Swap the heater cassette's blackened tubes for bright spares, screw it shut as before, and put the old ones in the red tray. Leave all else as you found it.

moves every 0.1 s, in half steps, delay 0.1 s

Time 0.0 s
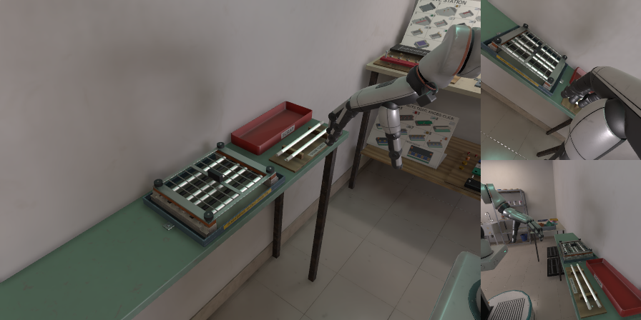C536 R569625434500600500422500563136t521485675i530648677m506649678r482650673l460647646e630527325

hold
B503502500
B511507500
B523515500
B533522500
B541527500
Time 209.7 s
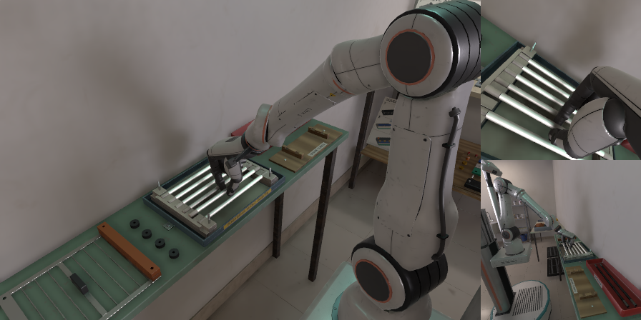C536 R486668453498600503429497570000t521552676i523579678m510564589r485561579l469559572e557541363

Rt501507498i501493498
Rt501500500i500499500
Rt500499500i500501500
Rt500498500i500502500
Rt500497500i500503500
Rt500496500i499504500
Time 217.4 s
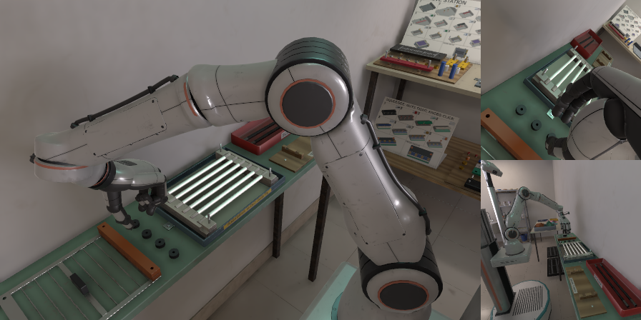C536 R436651410500600501551499586036t521538677i534595678m509595678r486557594l470555585e520551362

R483506485498532499500
R478526482497520501500
R474544478
R484544484
R494530494
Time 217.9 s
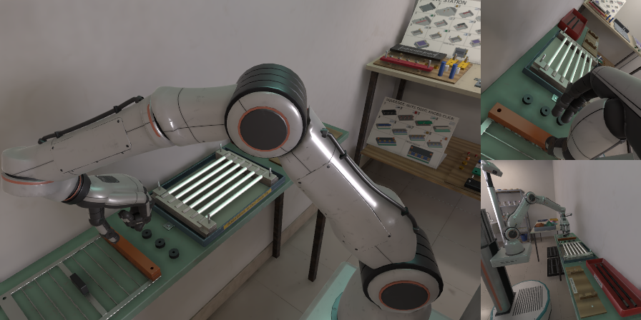C536 R429658404501600500567499575036t521538677i534595678m509595678r486557594l470555585e508560363

R502512501
R503502502
hold
hold
hold
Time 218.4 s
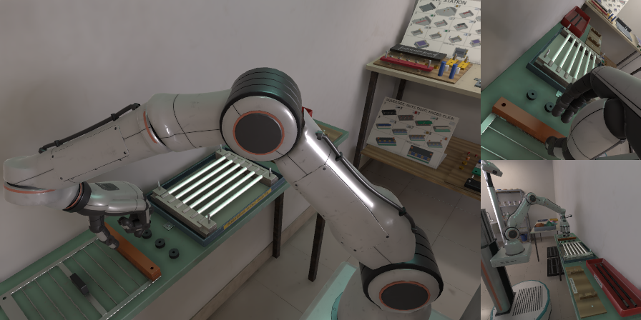C536 R429661404500600500566500575036t521538677i534595678m509595678r486557594l470555585e506561363

hold
hold
R504496500
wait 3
R502508501
R502518501
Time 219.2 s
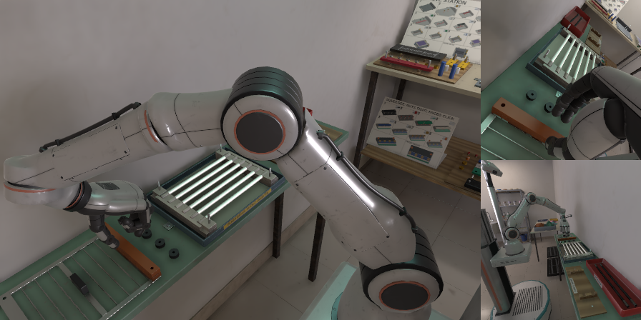C536 R429661404500600500566500575036t521538677i534595678m509595678r486557594l470555585e506561363

R503528502
R503532502
R502530501
R503522499
R503510499
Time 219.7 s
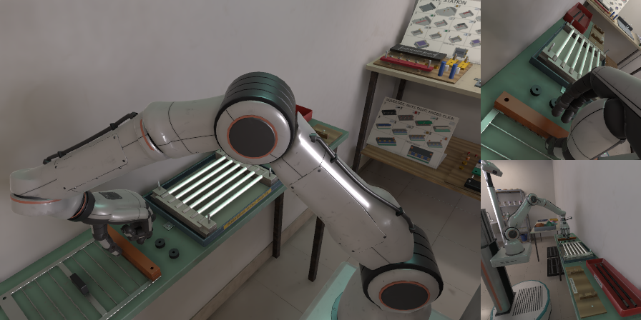C536 R429669404500600500566500575036t521538677i534595678m509595678r486557594l470555585e504563363

hold
hold
Rt500504500i500498500m500497500
Rt500506500i500495500m500495500
Rt500506500m500495500
Rt500505500i500495500m500495500
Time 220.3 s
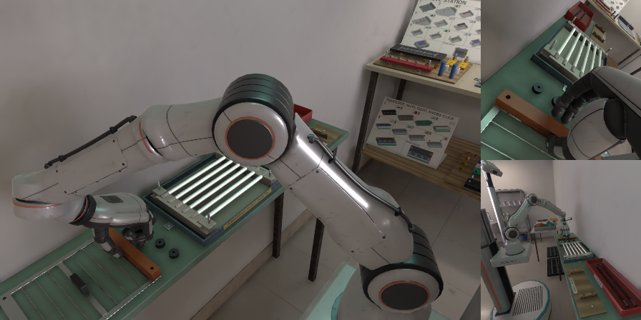C536 R429670404500600500566500575031t521541677i534593678m509592678r486557594l470555585e503563363

Rt500505500i500495500m500495500
Rt500505500i500495500m500495500
Rt500500499i500495500m500499500
Rt500506498i500498499m500497498r500500499l501500499
Rt501515495i499495498m500494497r500500496l501501497
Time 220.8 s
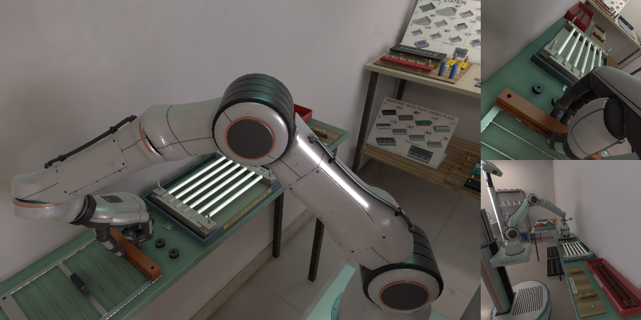C536 R429670404500600500566500575021t521545677i534587678m509587679r486557594l470555585e503563363

Rt502524493i498492497m499490496l501501496
Rt502524493i498491497m499490496r500500496
Ri498490497r500500496l501501496
Rt502522493m500489495r500500496
Rt502521493r500500496l501501497
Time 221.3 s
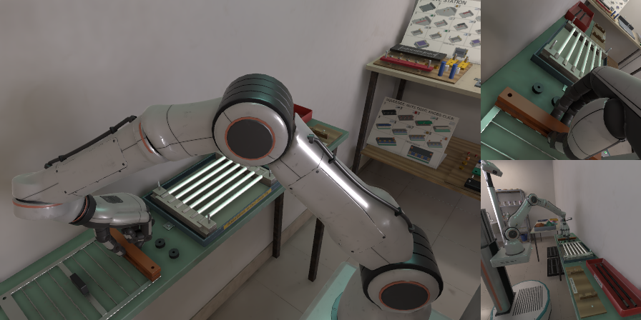C536 R429670404500600500566500575018t521547676i533587678m509587678r486557589l470557580e503563363

Rr499501496l500500497
R503496499
R503486499r499501496l500501497
R503472502
R504452505r500501497l500501497
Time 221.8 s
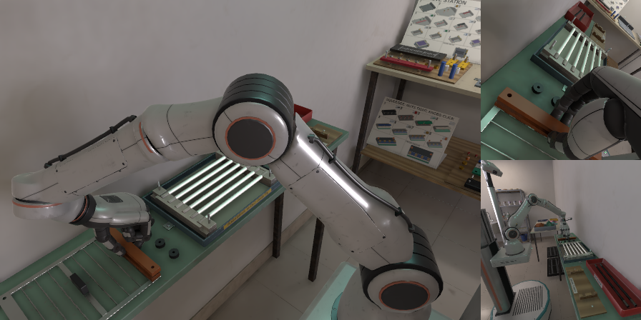C536 R429669404500600500566500575018t521547676i533587678m509587678r486558584l470558576e504563363

R509438508
R518436517r500502498l500501498
R528442531
R544460544
R554474557501500498500r499502499
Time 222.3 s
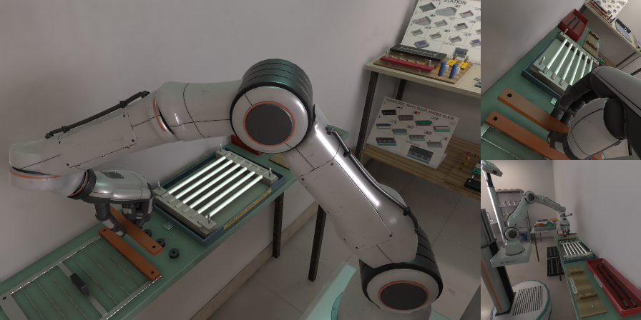C536 R432655408500600500566500575018t521547676i533587678m509587678r486560580l469559572e510558364

R566488569
R571494576
R575496579
R575496579503500499500
R575498579
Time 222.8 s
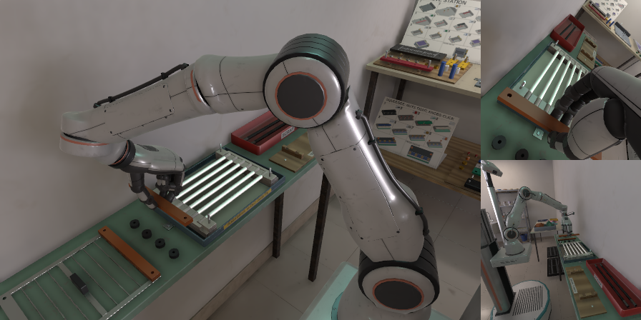C536 R449652427500600500566500575018t521547676i533587678m509587678r485561579l469560572e522551368

R574498579
R574498579
R573496578
R573498578504500498500
R574498579
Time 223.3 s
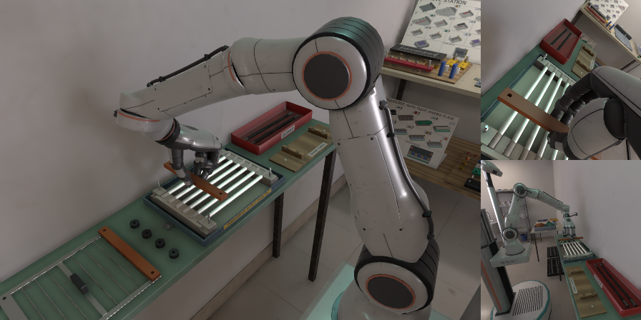C536 R468652448500600500566500575018t521547676i533587678m509587678r485561579l469560572e532548372

R573498578
R573498578
R573498578
R572496579
R568496574
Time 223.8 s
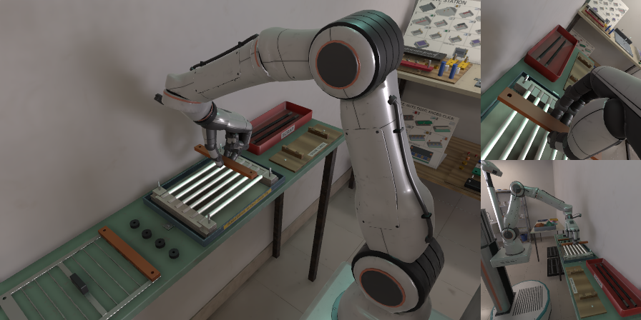C536 R488652469501600500566499575018t521547676i533587678m509587678r485561579l469560572e538547377

R559500562504498498500
R538510538
R518516517
R506512506
hold
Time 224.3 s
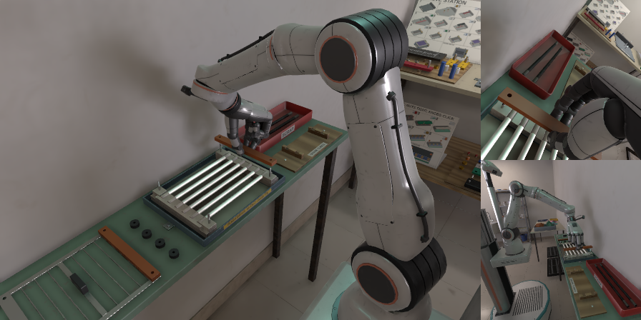C536 R500654483502600501565498576018t521547676i533587678m509587678r485561579l469560572e540547382

hold
hold
hold
hold
R499498497
hold
